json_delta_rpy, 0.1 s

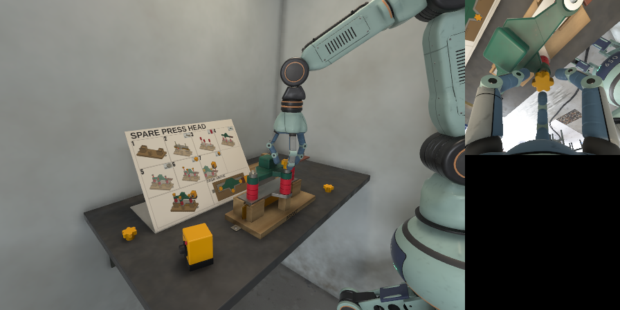R 361 76 177, 0 0 -100, -100 7 0, 48, tips 0 -32 147, 28 16 146, -28 16 147. Base. Camera 210 729 391, 44 -85 -29, -89 -46 1

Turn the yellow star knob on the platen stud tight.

{}
